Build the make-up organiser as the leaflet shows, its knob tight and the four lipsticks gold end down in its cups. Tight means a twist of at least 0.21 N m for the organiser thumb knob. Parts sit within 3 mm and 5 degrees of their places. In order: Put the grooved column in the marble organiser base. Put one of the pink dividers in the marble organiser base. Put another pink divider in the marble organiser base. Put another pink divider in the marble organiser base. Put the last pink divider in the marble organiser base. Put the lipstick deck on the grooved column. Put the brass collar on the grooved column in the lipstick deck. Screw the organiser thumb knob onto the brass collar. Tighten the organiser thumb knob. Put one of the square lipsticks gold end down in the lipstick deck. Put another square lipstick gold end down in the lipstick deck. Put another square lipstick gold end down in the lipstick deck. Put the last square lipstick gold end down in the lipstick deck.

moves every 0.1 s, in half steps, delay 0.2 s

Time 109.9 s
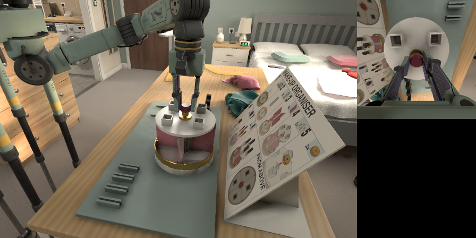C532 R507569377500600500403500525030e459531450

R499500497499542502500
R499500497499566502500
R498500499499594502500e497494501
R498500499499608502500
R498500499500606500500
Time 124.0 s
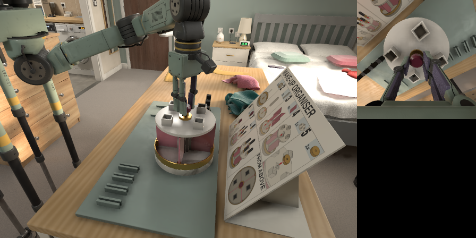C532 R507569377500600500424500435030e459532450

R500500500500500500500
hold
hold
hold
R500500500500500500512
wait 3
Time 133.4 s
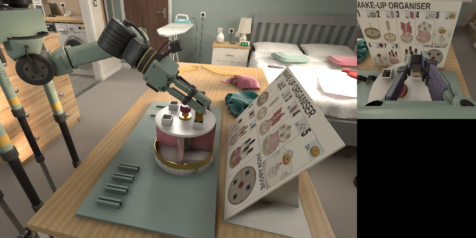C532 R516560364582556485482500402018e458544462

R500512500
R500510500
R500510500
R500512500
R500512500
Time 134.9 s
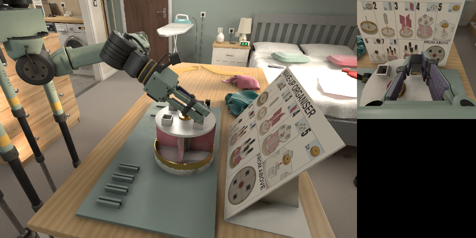C532 R516567364582556485482500402025e458547463

hold
R500494500
R500472500e498480499
R500448500e497468497
R500426500e496460494
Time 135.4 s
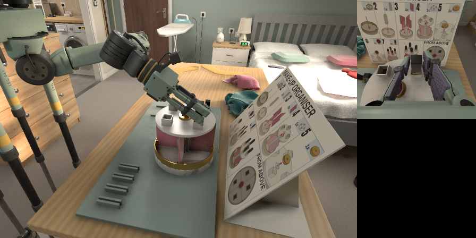C532 R516565364582556485482500402030e458547463

R502412507500500500508
R505402523
R508414545
R513454572
R516502593
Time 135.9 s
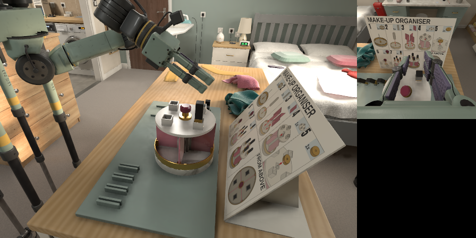C532 R516543368582556485482500402037e456537462

R516538599
R515554596
R515562590
R515564590
R513564589
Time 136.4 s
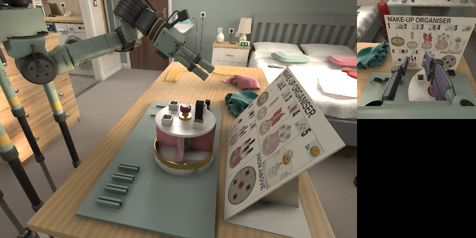C532 R521548392582555485482500402038e447543481

R513564591499500502500
R513566591
R515562590
R515564590
R513564589
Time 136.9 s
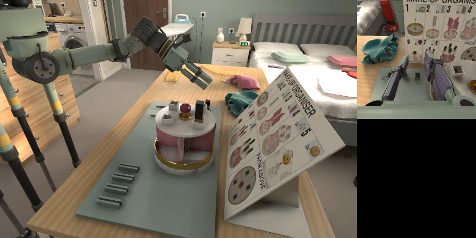C532 R524566417581556484482500402038e432560498

R513564585
R511560572
R508552545
R504540520
R500522506
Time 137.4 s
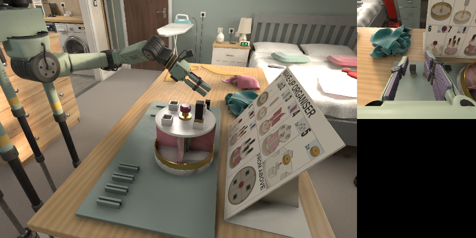C532 R528583439581556485482500402038e416574506

hold
hold
hold
R507518498e503500499
R516538497502502501491
R520552496
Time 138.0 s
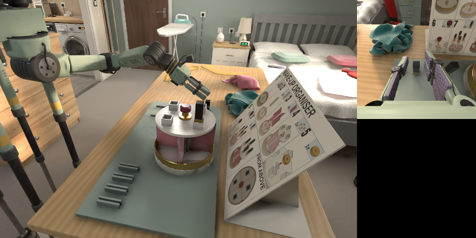C532 R528586440581556485482500402038e413578507

R518554496500502500500
R513550498
R506538500
R502520501
R500506500
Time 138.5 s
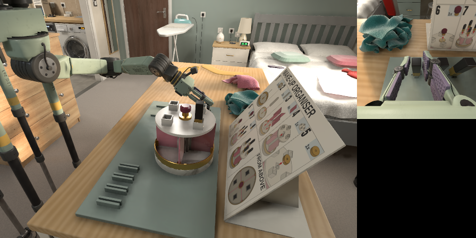C532 R533599439581556484480500402029e414584505

hold
hold
R500500500500500500471
hold
hold
hold
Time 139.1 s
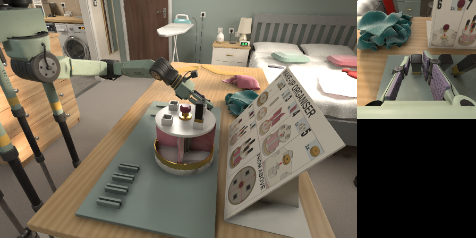C532 R533602439581556484480500402027e414585504

hold
hold
hold
hold
R500490500
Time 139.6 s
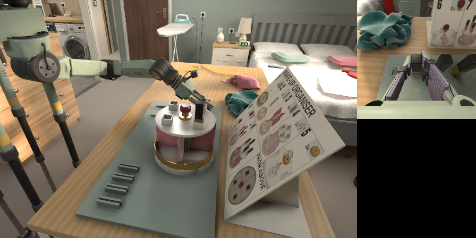C532 R533602439581556484480500402019e414585504

R500470500
R499444497
R500422494
R497410484e525440500
R495402473e529434497
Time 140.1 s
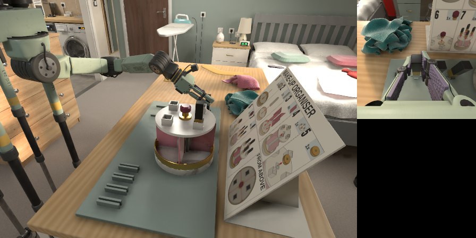C532 R533593439581556484480500402019e415582505

R492408461e532438492
R489414447
R484426435
R482438424
R481450415500498500500
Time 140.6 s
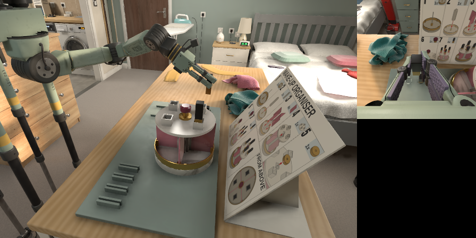C532 R530569429581557484480500402019e424566503

R479462408
R479472404
R477478403
R476484405
R477488407
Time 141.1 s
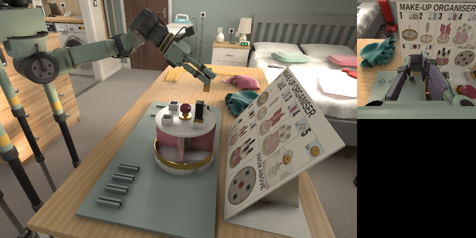C532 R525557404581557485481500402019e438554493

R483500426
R490518456
R496522482
R498514493
hold
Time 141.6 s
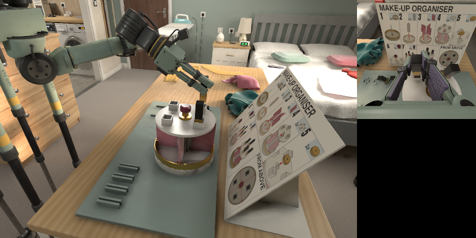C532 R520558386581556485481500402019e449548479

hold
R499500502
R499504502
R499508502500498500500
R499512502
R497512501
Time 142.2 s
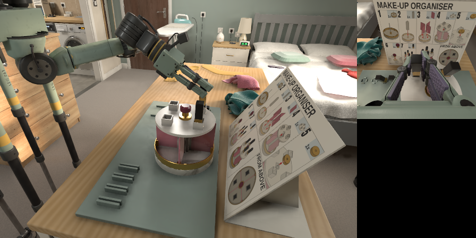C532 R520559386581556485481500402019e449549479

R497512501
R500512500
R500512500
R500510500
R500510500
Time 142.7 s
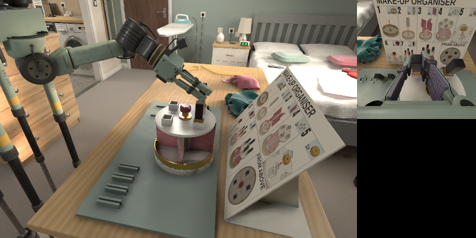C532 R520563386581556485482500402019e449551480

R500512500
R500512500
R500512500e496498505
R500508500e499498504
hold
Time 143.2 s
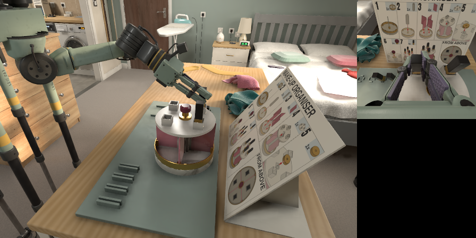C532 R520566386581556485482500402019e449553480

R500504500
hold
hold
R500500500
R500500500500500500500
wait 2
R500500500500500500511
hold
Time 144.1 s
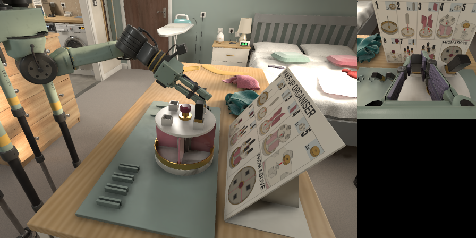C532 R520566386581556485482500402019e448552480

hold
hold
R500494500
R500472500
R502450501
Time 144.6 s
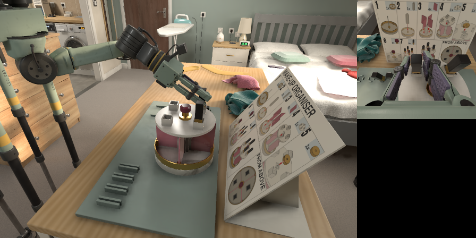C532 R519566386581556485482500402030e448552480

R502430501
R501416503499500502508
R501404509
R503404527
R509434560501500498500
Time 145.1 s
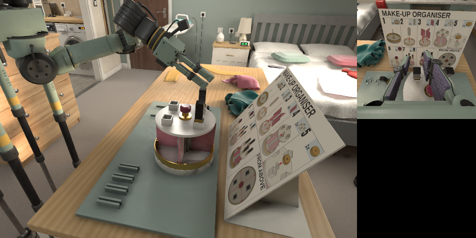C532 R520549386581557485482500402034e449545479

R514468587
R516508601
R513540598
R512562587
R510576574
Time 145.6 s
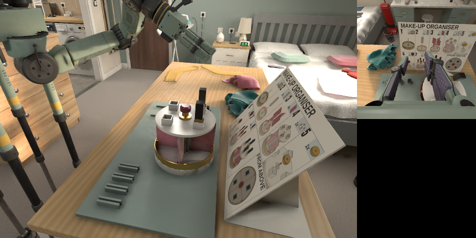C532 R523539406581556485482500402038e441543488

R509586560
R506594549
R503596535
R502600524
R501598515
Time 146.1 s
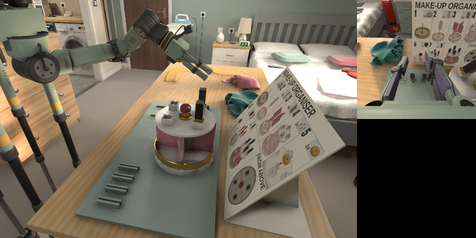C532 R525562423581556485482500402038e429561500

R501590509
R501572504
R499548504
R499522502
hold
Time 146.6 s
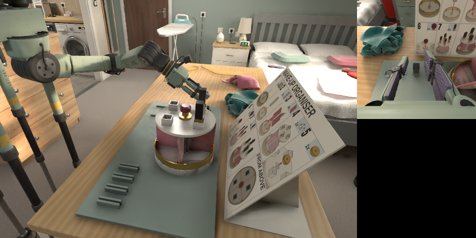C532 R525585426582556485482500402038e422578502

hold
R507518498
R516538497500502500491e502514494
R521554495
R520556496500502500500
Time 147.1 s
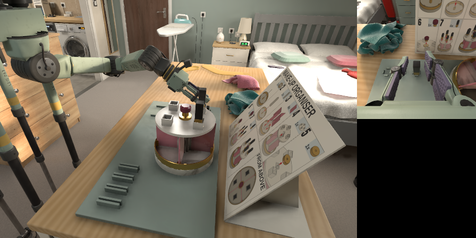C532 R526589426581556485482500402038e421580502

R514550496
R507540498
R503520499
hold
R499500502
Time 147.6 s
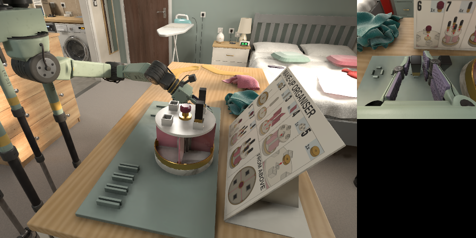C532 R530602425581556484480500402029e421587500

hold
hold
hold
R500500500500500500471
hold
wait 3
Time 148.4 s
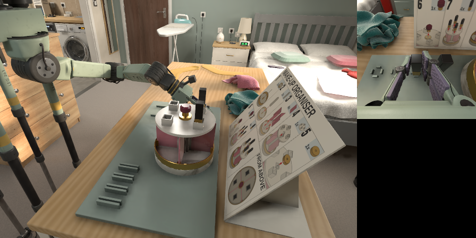C532 R530602426581556484481500402021e420588500

hold
hold
hold
R500488500
R500466500
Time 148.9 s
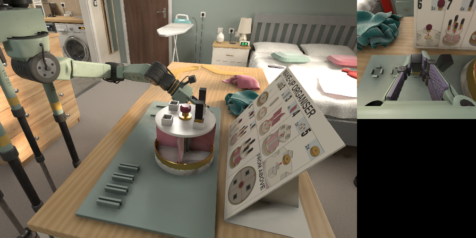C532 R530602426581556484481500402019e420588500

R499442497
R496418492e522444503
R491404484e527432501
R484398473
R478404460
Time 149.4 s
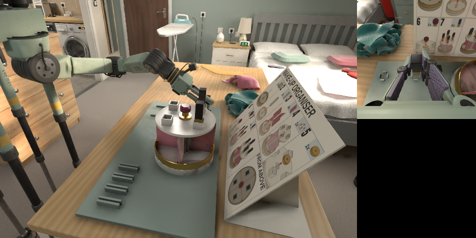C532 R530587425581556484481500402019e423581501

R471412450
R464424439
R457434428
R453448422
R449460415
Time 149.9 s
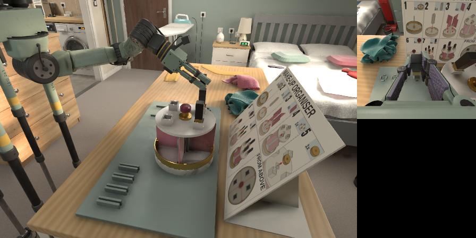C532 R522564412581556484481500402019e433564497

R448468412
R446474411502498501500
R446478411
R446478411
R447490416
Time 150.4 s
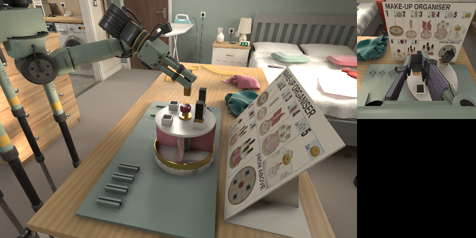C532 R507554388581556485481501402019e446551484

R449508421
R465528441
R483538471
R494534492
hold
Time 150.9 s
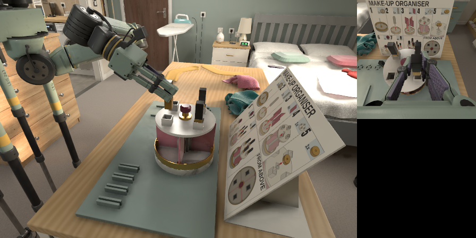C532 R495555369581556485482501402019e456543465

R498504499
hold
hold
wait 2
R502504501
R501510503498500499500
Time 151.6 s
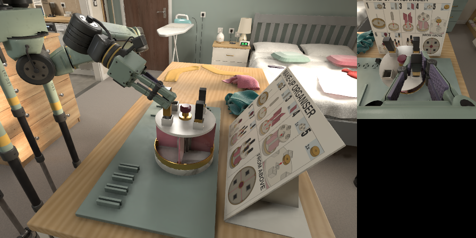C532 R495559368581557485481501402019e457544465

R499512502
R499512502
R500510500
R500512500
R500514500
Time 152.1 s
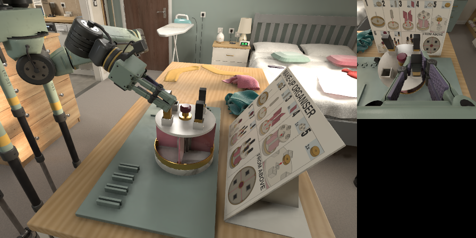C532 R495561369581556485481500402019e456546466

R500512500
R500510500
R500510500
R500512500
R500512500
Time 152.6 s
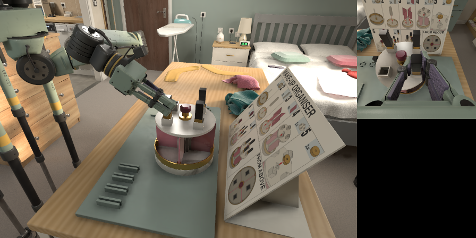C532 R495565369581556485481500402019e457547466

R500510500
hold
hold
R500500500
hold
hold
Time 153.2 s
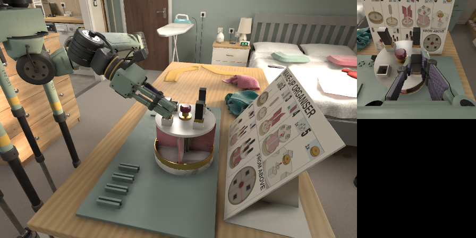C532 R495566369582556484481500402019e457549466

hold
R500500500500500500511
hold
hold
hold
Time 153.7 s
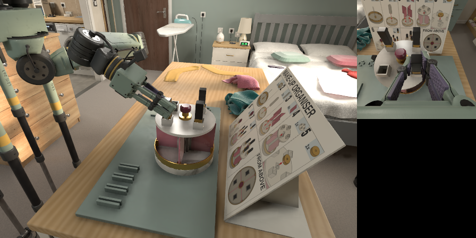C532 R495566368581556485481500402022e457548466

R500494500
R500476500
R500456500
R500434500500502500500
R504424501500508500508
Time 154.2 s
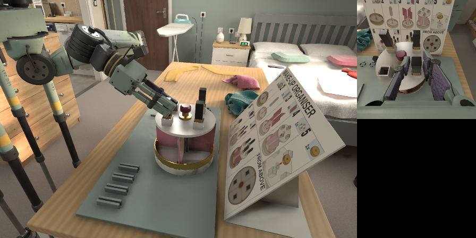C532 R495563369581556485481500402030e457547466

R508422507500520500500
R513436517500532500500
R523456531500538500500
R532482543500536500500
R537502551498536499500
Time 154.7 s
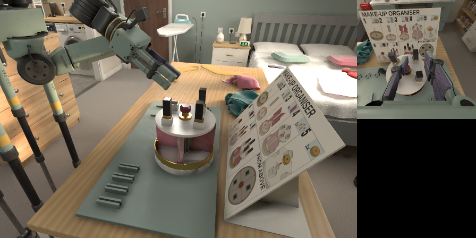C532 R497544371577557471464500407038e453543471

R542512557498538499500
R545516560498538499500
R541516559498536499500
R541518559501536498500
R543518559501538498500
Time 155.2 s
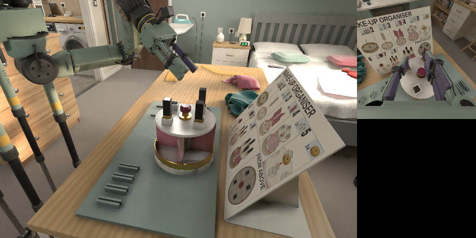C532 R507546386563556446435499424038e443561487

R543516559500538500500
R541518559500536500500
R537524553500536500500
R534532548501536498500
R531540545501536498500
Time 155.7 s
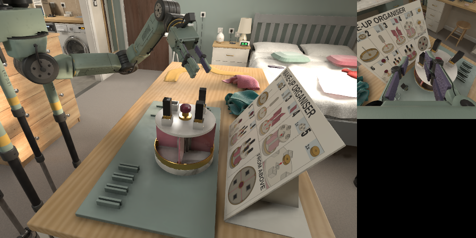C532 R518550402540556428413499451038e439573490

R527546539500536500500
R522554533502536501500
R520562528503536499500
R515566522501534498500
R510574518500534500500
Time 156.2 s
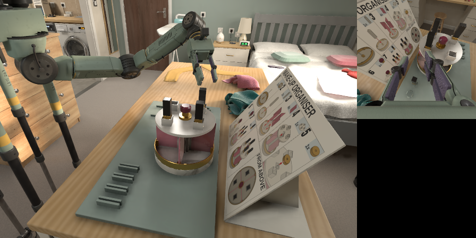C532 R526563412513556418401499483038e443577484

R506578513502532501500
R506578508502530501500
R502564505502524501500
R499544502503516499500
R499520502
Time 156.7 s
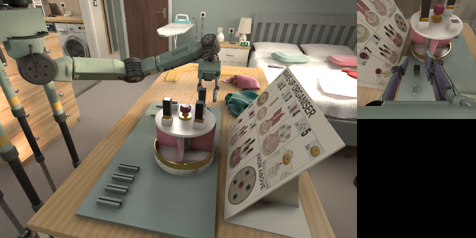C532 R528583416488555418401499514038e450578476

hold
R500500500500500500500
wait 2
R499518491
R497538484500502500491
R495554479
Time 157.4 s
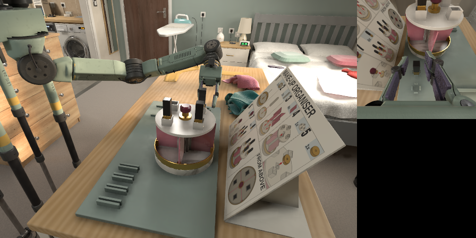C532 R528587417484556419402500519038e451578473

R496554480500502500500
R497546484
R497538490
R499522496
hold
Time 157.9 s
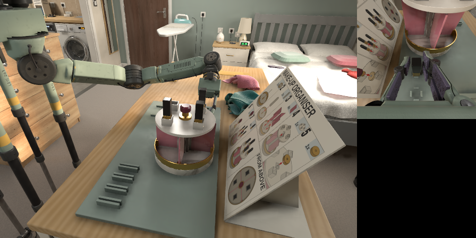C532 R527599412483556419402500520029e450585471

R500500500
hold
R500500500500500500471
hold
R500500500
hold
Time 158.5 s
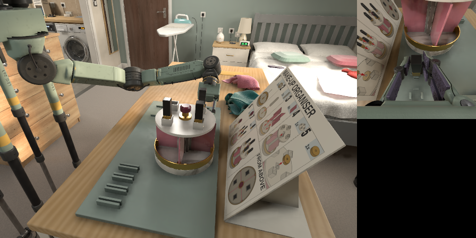C532 R527602411483556419402500520028e449587471

hold
hold
R500496500
R500480500
R500458500
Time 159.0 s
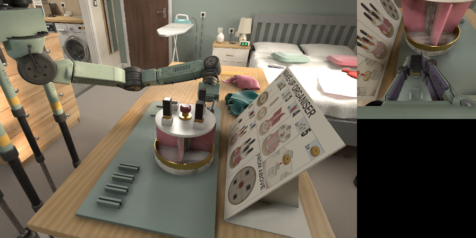C532 R527602411483556419402500520019e449587471

R497432497
R494412494
R487404489
R480404485
R470406477e503474503
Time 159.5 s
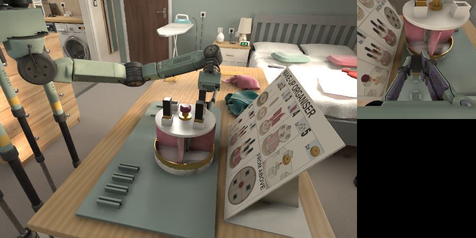C532 R526588411483556419402500520018e451580472

R462410470
R452418462
R445428457
R435436450499498502500
R432450447
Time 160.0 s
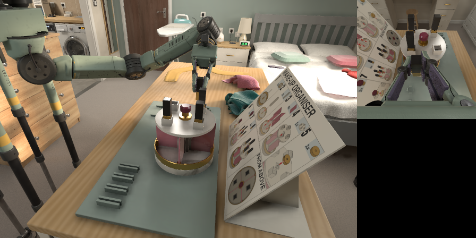C532 R517563404484556419402500520018e451573474

R433480449
R440506454497500501500
R463528472
R484534490
R498524499
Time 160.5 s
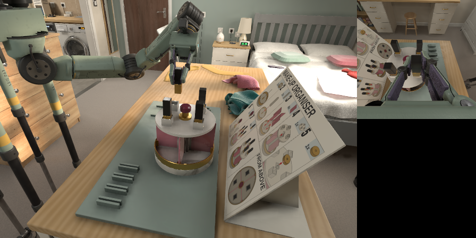C532 R500554390485557419402500518018e449575477

hold
hold
R500500500501500498500
hold
R500502500
